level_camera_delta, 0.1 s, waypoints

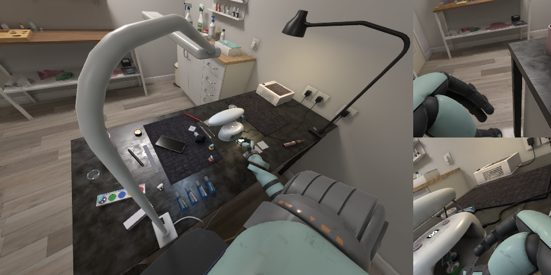R 238 546 492, -63 34 70, 74 0 67, 7, tips 13 25 105, 13 53 105, 5 37 63. L -458 462 -24, 37 82 44, 76 0 -64, 17, tips 13 -24 104, 20 -54 105, 6 -54 106. Base. Head -40 41. Camera 579, 8 74 67, 99 -11 0

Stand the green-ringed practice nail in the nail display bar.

R502502501500501500499t500500500i500500500m500500500 L500500499500499501501t500500500m500499499 B500500500 E501500
